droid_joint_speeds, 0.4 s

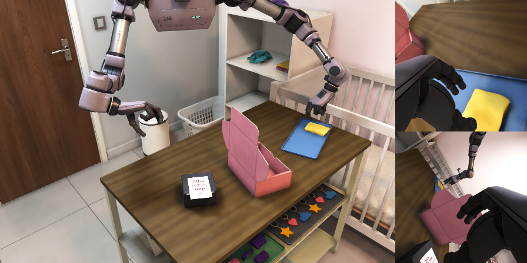R joints 21 16 94 84 -104 -97, 487 -163 1074, 23 52 -83, -46 81 38, 60, tips 15 9 125, 24 85 126, 5 84 125, -11 40 66, -27 38 60. L joints -26 64 69 106 -67 -118, 187 623 892, -2 14 -99, -17 98 14, 50, tips 15 -14 125, 23 -79 125, 5 -78 125, -11 -40 66, -27 -38 60. Torso joints 629. Base. Camera 1501 -103 1656, -85 9 -52, 12 99 -3

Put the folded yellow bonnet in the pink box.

[0.00, 0.00, 0.00, 0.00, 0.00, 0.00, 0.37, 0.000, 0.000, 0.000, 0.000, 0.000, 0.000, 0.000, 0.000, 0.000, 0.000, 0.000, 0.000, 0.000, 0.000, 0.000, 0.19, -0.17, -0.07, -0.45, -0.36, -0.52, 0.57, 0.000, 0.007, 0.000, 0.000, 0.001, 0.000, 0.000, 0.002, 0.000, 0.000, 0.000, 0.004, 0.000, 0.001, 0.004, 0.000, 0.000, 0.000, 0.000]
